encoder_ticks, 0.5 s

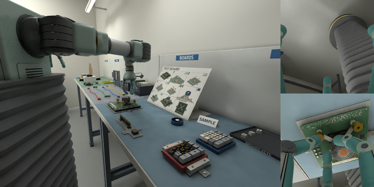R joints 83 49 -88 72 -127 111 2, 549 -387 89, -10 0 -99, -96 25 10, 27, tips 0 -21 146, 18 11 146, -18 11 147. L joints 108 27 -87 106 -112 118 -50, 444 90 283, 0 0 -100, 0 -100 0, 142, tips 0 82 147, 71 -41 147, -71 -41 147. Torso joints 377. Base. Camera -410 -476 300, 97 2 -22, 1 -100 -1
2997,2601,1045,2870,607,3308,2075,27,0,-21,146,18,11,146,-18,11,147,3275,2358,1054,3253,777,3391,1482,142,0,82,147,71,-41,147,-71,-41,147,377,0,0,2048

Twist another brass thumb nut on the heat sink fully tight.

2988,2545,993,2791,634,3265,1795,27,0,-21,146,18,10,146,-18,11,147,3275,2358,1054,3254,777,3391,1482,142,0,82,147,71,-41,147,-71,-41,147,377,0,0,2048
